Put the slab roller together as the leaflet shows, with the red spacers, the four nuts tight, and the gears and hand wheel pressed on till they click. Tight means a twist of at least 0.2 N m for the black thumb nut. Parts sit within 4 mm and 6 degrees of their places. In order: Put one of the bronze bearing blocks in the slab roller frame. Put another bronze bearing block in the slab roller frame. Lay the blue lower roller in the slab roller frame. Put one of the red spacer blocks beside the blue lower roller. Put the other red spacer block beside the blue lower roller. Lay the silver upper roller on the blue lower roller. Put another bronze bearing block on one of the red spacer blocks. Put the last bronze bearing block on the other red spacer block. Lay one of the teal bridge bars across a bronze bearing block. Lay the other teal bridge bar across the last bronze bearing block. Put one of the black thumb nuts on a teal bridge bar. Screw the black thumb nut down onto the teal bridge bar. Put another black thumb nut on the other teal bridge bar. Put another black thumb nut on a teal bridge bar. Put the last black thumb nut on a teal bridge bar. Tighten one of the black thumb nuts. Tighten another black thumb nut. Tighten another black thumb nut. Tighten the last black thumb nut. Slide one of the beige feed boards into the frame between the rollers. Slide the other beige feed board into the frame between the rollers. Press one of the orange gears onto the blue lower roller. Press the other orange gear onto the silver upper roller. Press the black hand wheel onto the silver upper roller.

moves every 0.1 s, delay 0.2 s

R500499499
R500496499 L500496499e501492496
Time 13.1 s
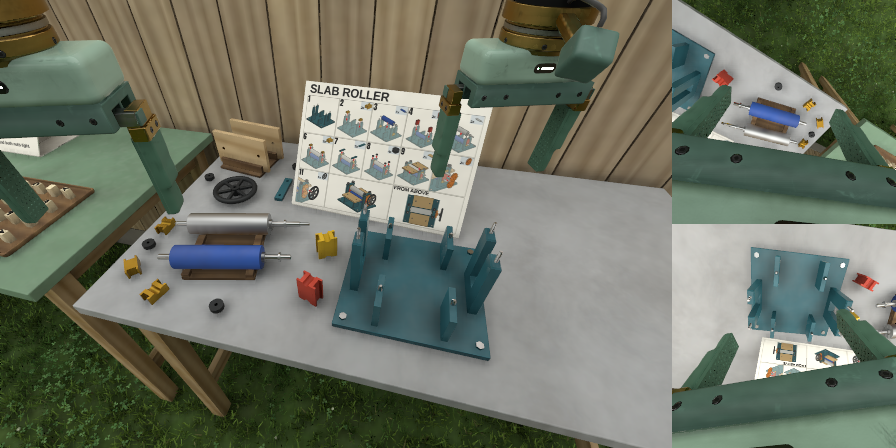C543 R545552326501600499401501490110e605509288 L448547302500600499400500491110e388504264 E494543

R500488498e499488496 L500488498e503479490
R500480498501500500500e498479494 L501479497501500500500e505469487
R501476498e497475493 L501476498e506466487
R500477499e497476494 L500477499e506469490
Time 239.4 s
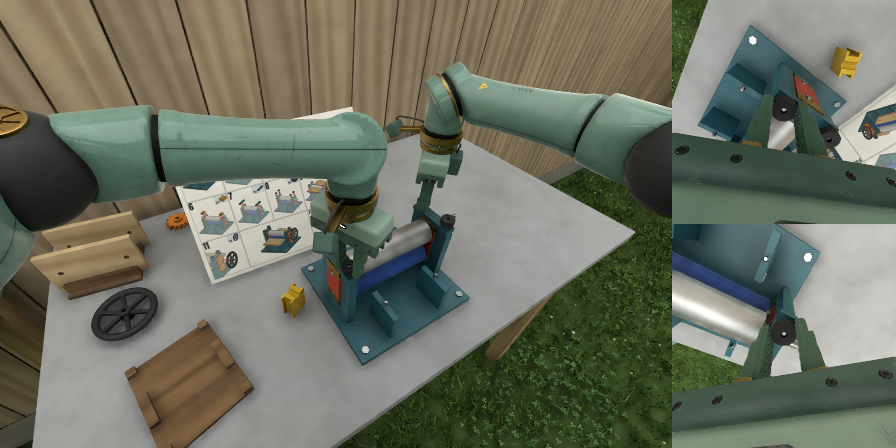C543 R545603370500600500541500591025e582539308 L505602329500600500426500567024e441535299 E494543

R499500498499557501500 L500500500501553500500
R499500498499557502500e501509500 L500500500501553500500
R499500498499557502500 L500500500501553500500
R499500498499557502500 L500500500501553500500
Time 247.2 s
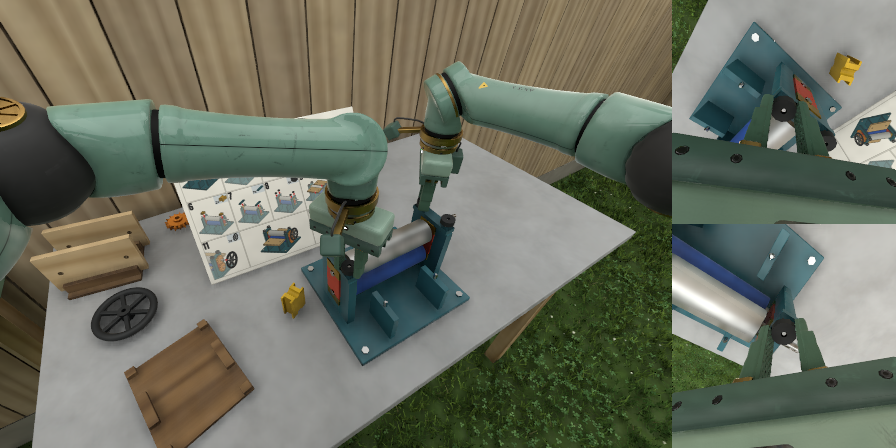C543 R545602370501600500540500592025e582539308 L505602328500600499426500567025e441534299 E494543

R500500499500557502500 L501500499500553500500
R500500499500557502500 L501500499500553500500
R499500499499557501500 L501500499500553500500
R499501499499557501500 L500500498500553500500
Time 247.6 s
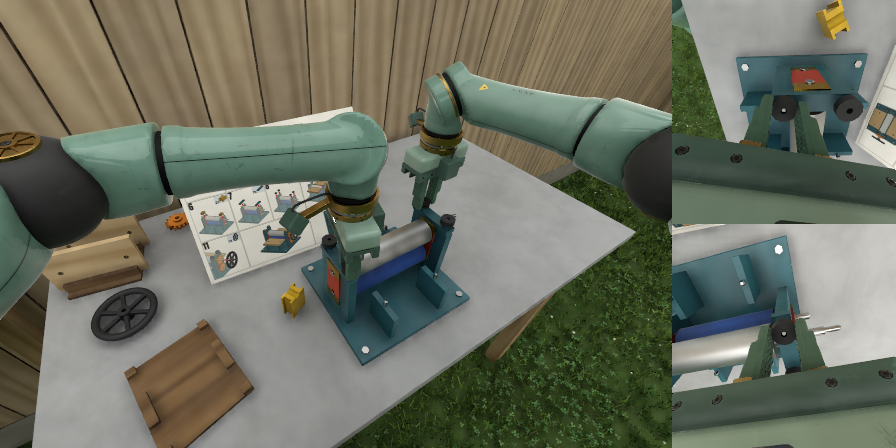C543 R545602370500600500590500543025e582541308 L505602329500600499483501599025e440539299 E494543

R499501499499557501500 L500500498500553500500
R499501499500557501500 L501500498500553500500
R500501499500557501500 L501500498500553500500
R500501499500557502500 L500500498500553500500
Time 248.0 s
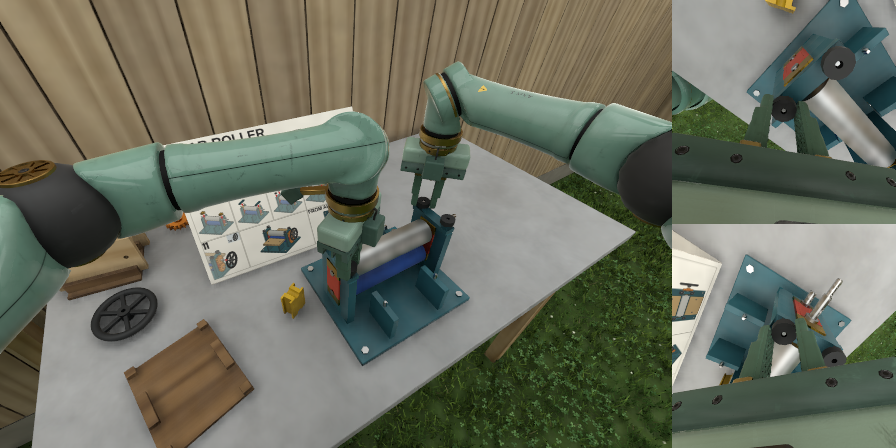C543 R545602370501600500593499463025e582542308 L505602329499600499556501583025e440546299 E494543

R499501499500557502500 L500500498500553500500
R499501499500557501500 L500500498500553500500
R499501499500557501500 L500500498500553500500
R500501499500557501500e501511499 L500500498500553500500
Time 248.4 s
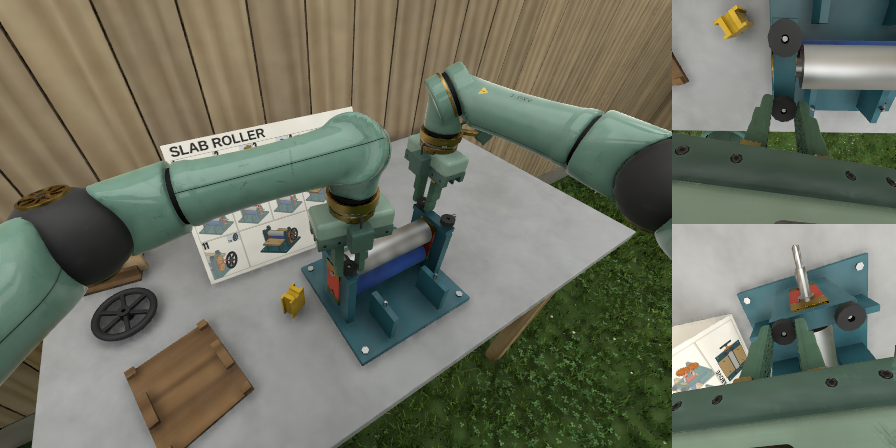C543 R545602370500600500537500407025e582544308 L505602329499600500598501521025e441552298 E494543

R500501499500556501500 L500500497500553500500
R500501499500557501500 L499500497500553500500
R499501499500557501500 L499500497500553500500
R500501499500557501500 L499500498500554500500
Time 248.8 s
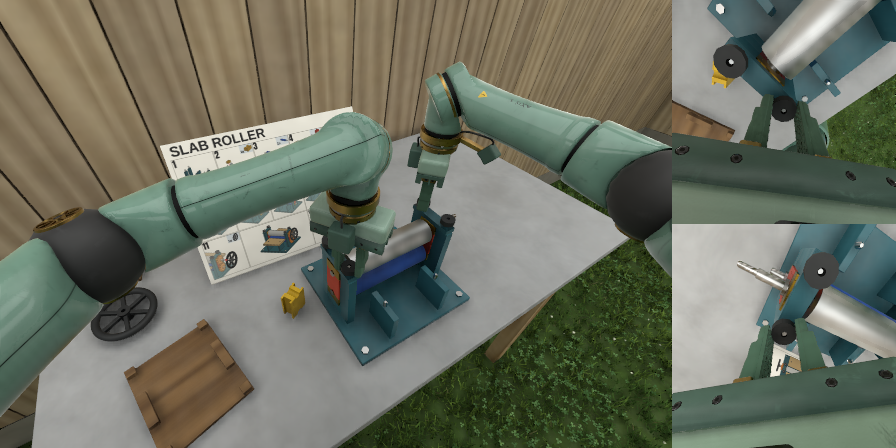C543 R545602370500600500448500415025e582548308 L505602329499600501580501440025e442559297 E494543

R500501499500557501500 L499501498500554500500
R500501499499553501500 L499501498500550500500
R500501499499534501500 L499501498500532501500
hold
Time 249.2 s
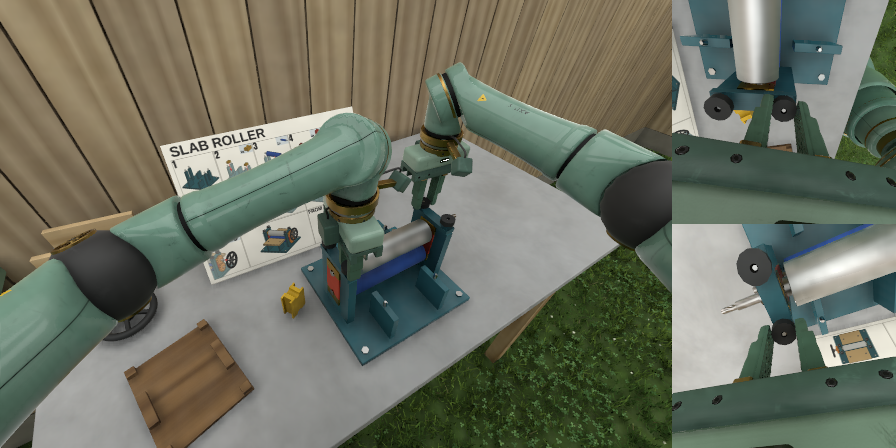C543 R545603370500600500405500469025e582550308 L506602329500600501525501403025e443563296 E494543

R500501499500502501500
hold
hold
R500499499500500500500 L500499499500500500500
hold
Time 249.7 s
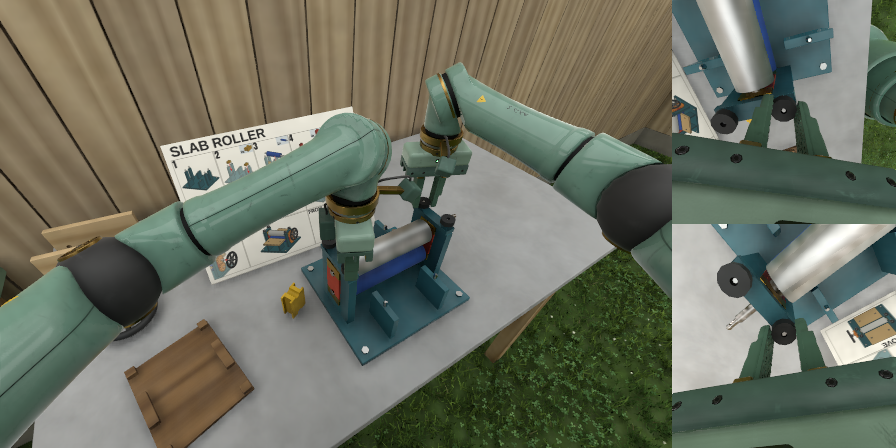C543 R545602370500600500401500490025e581551308 L506602329500600501506501400025e444565295 E494543

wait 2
R500500499500498500512 L499500499500498500513
R499501499500494500500 L499500498500492500500
R499501499500484500500 L499500498499474500500
R500500500500473500500 L500500499499456500500
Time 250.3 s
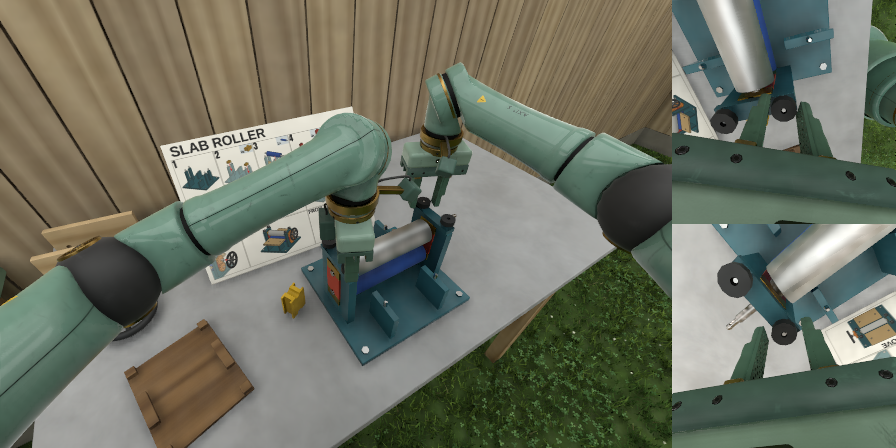C543 R545603370500600500401500488037e581551308 L506602329500600501508501400038e444565296 E494543

R501499500500468500500 L500500500499446500500
R500499499500467500500 L500499499500444500500
R500499499500467500500 L500499499500444500500
R500499500500467500500 L500499500499444499500
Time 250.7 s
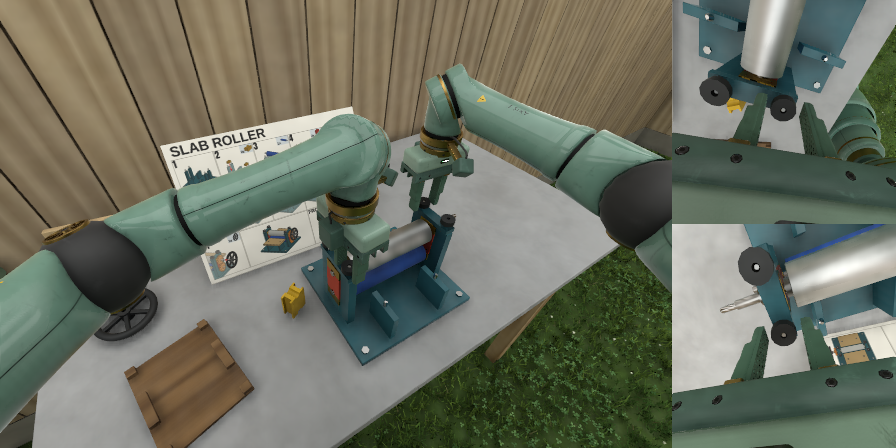C543 R545603370500600500415500447037e582550308 L506602328500600500572500431038e442559297 E494543

R500499500500467499500 L500499500499443499500
R500499499500467499500 L500499500500444499500
R500499499500467500500 L500499499500444499500
R500499499500468500500 L500499499499444499500
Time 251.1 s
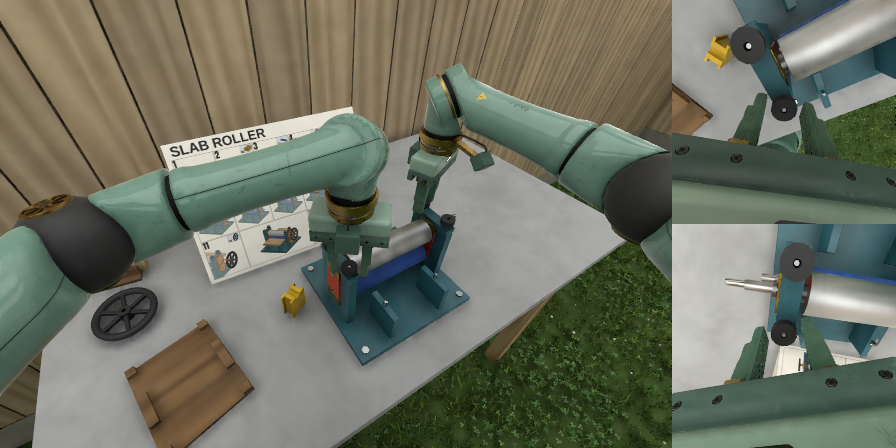C543 R545603370500600500449500414037e582548308 L506602328501600500600499505038e440552298 E494543

R500499500500468500500 L500499500499444500500e499488501
R500499500501467499500 L500499500499444500500
R500499500501467500500 L500499499499444500500
R500499499500467500500 L500499499500444499500
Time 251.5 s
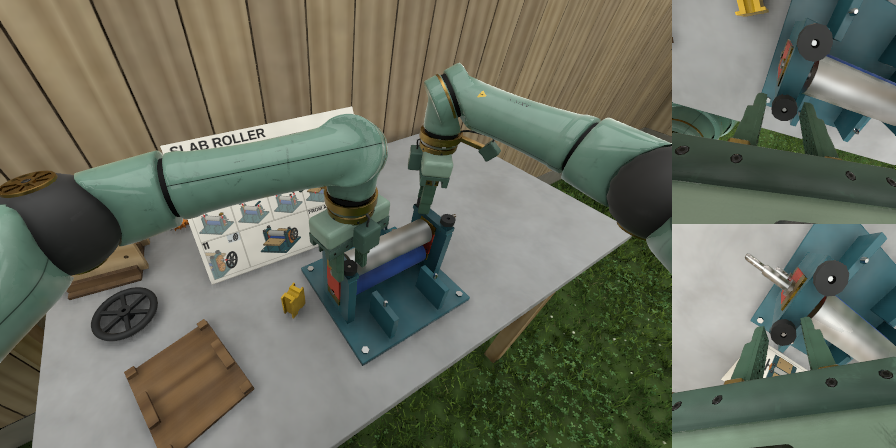C543 R545603370500600500494500400037e582546308 L506602328501600500565499576038e439547299 E494543

R500500499500467500500 L500499499500444499500
R500500499500467499500 L499499500499444499500
R500499500500468499500 L500499500499444499500
R500499500500468500500 L500499499499444500500
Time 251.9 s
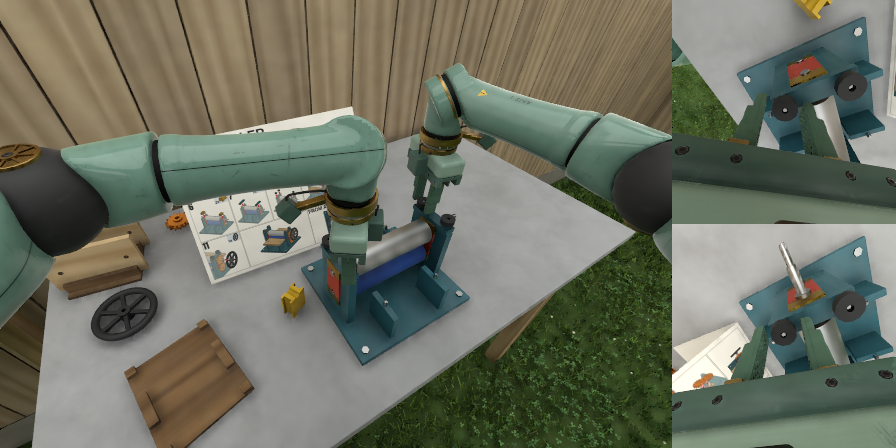C543 R545603370500600500536500407037e582545308 L506602328501600501500499600038e439542299 E494543

R500499499500467500500 L500499499499444500500
R500500499501467500500 L500499499499444499500
R499499500501467500500 L500499500500444499500
R500499500500470500500 L500499500500448499500
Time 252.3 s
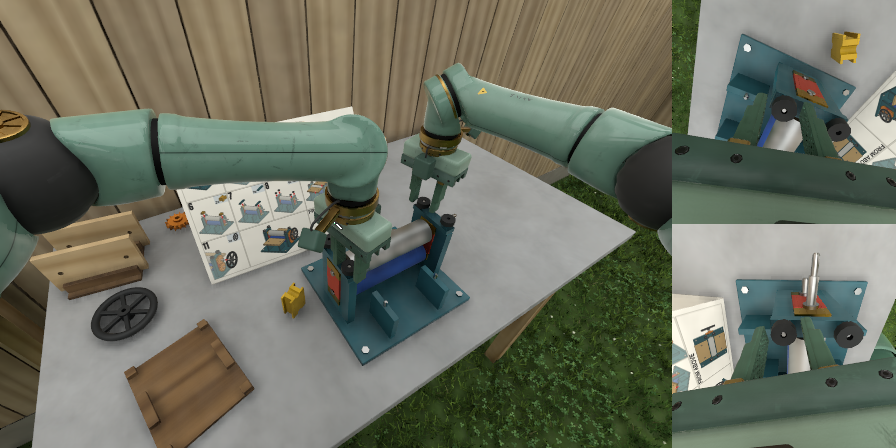C543 R545603370501600500574499433037e582544308 L505602328500600501427500569038e440535299 E494543

R500499499500481500500 L500499500500466500500
hold
R500499499500499500500
L500500499
